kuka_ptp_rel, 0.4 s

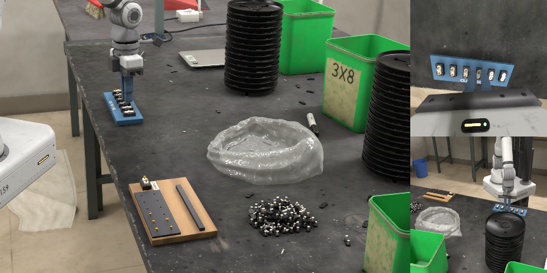R joints -61 19 121 0 40 -167, 272 375 805, 0 -1 -100, 74 -67 1, 10. Torso joints 356. Camera 919 -1003 1385, -27 87 -42, 95 31 3

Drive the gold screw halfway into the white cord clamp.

PTP_REL {A1 -0.01, A2 0.15, A3 0.03, A4 -0.01, A5 -0.17, A6 0.02}
GRIP(0.0)
